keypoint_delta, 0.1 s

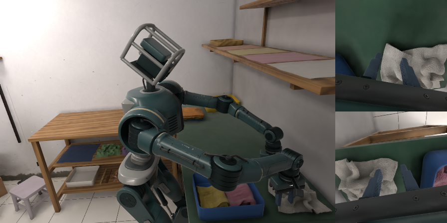R 415 660 646, 6 100 8, -99 7 -12, 40. L 451 675 817, 4 99 -10, 91 -8 -40, 41. Base. Camera 723, -3 36 93, 100 7 0

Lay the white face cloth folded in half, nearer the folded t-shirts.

R500502500 L500502499
